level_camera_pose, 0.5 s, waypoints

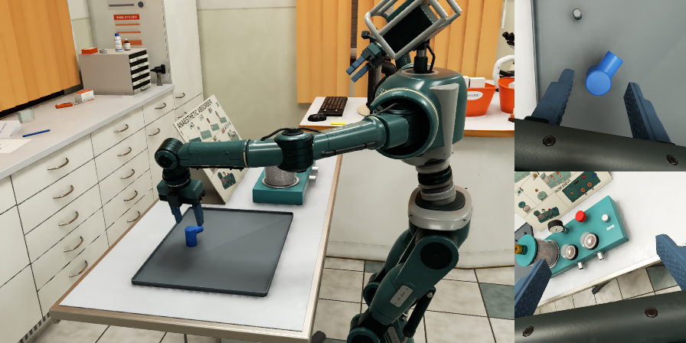R 332 326 1811, -74 67 -4, 31 39 87, 110. L -203 579 1190, 10 96 24, 93 -1 -37, 54. Base. Camera 659, -1 35 93, 100 4 0
R583582703426567496531539587110 L449645547510596524593499463054 B500500500

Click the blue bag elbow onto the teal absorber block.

L449656548510597524594498465054
